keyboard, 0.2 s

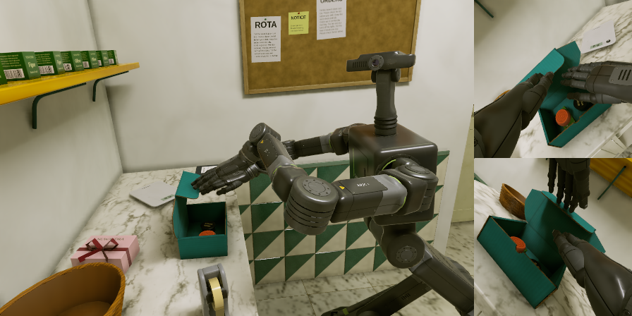R -85 527 992, -44 88 -21, -79 -48 -38, 30, tips 55 104 74, 27 144 97, 4 153 102, -18 144 98, -39 121 88. L -60 435 896, -12 99 2, 98 12 -13, 31, tips 56 -104 74, 28 -143 96, 4 -156 98, -18 -144 98, -39 -120 89. Base. Camera 608, -2 34 94, 100 7 0

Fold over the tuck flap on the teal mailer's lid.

R> d12 r5 w39 i1 q1 l3 x1 L> a2 f3 k1 l4 x2 middle 0 0 1
